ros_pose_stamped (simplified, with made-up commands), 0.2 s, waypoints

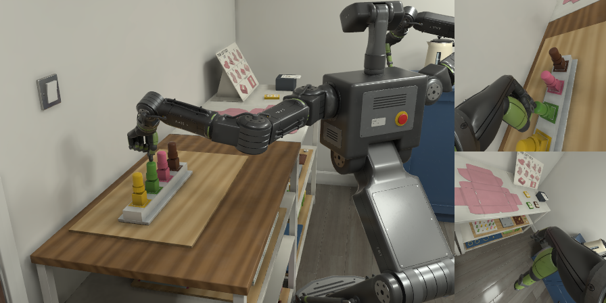R 382 -309 313, 0 0 -100, 100 0 0, 96, tips 15 -12 123, 21 106 124, 4 106 125, -13 107 122, -28 104 102. L 148 704 159, 1 0 -100, -99 -16 -1, 0, tips 21 -44 80, 18 -42 122, 6 -43 74, -10 -40 66, -22 -39 60. Base. Camera -1220 925 707, 88 -31 -36, -34 -94 -3
right_pose: {position: {x: 0.3822, y: -0.3089, z: 0.3125}, orientation: {x: -0.708, y: -0.707, z: -0.002, w: 0.001}}
right_gripper: {position: 0.0960}
right_thumb: {thumb_x: 0.0149, thumb_y: -0.0120, thumb_z: 0.1231}
right_index: {index_x: 0.0211, index_y: 0.1056, index_z: 0.1242}
right_middle: {middle_x: 0.0039, middle_y: 0.1063, middle_z: 0.1253}
right_ring: {ring_x: -0.0126, ring_y: 0.1067, ring_z: 0.1216}
right_little: {little_x: -0.0282, little_y: 0.1043, little_z: 0.1022}
left_pose: {position: {x: 0.1483, y: 0.7040, z: 0.1590}, orientation: {x: -0.762, y: 0.647, z: -0.004, w: 0.003}}
left_gripper: {position: 0.0000}
left_thumb: {thumb_x: 0.0215, thumb_y: -0.0442, thumb_z: 0.0801}
left_index: {index_x: 0.0182, index_y: -0.0421, index_z: 0.1224}
left_middle: {middle_x: 0.0062, middle_y: -0.0431, middle_z: 0.0744}
left_ring: {ring_x: -0.0098, ring_y: -0.0402, ring_z: 0.0661}
left_little: {little_x: -0.0224, little_y: -0.0387, little_z: 0.0596}
base: {forward: 0.0000, left: 0.0000, turn_left: 0.000}

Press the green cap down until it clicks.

right_pose: {position: {x: 0.3819, y: -0.3066, z: 0.3137}, orientation: {x: -0.708, y: -0.707, z: -0.002, w: 0.001}}
left_pose: {position: {x: 0.1458, y: 0.7055, z: 0.1596}, orientation: {x: -0.762, y: 0.648, z: 0.002, w: -0.001}}
left_thumb: {thumb_x: 0.0215, thumb_y: -0.0444, thumb_z: 0.0798}
left_index: {index_x: 0.0161, index_y: -0.0531, index_z: 0.1260}
left_middle: {middle_x: 0.0063, middle_y: -0.0431, middle_z: 0.0743}
left_ring: {ring_x: -0.0102, ring_y: -0.0398, ring_z: 0.0667}
left_little: {little_x: -0.0221, little_y: -0.0388, little_z: 0.0602}
base: {forward: -0.0001, left: 0.0000, turn_left: 0.001}
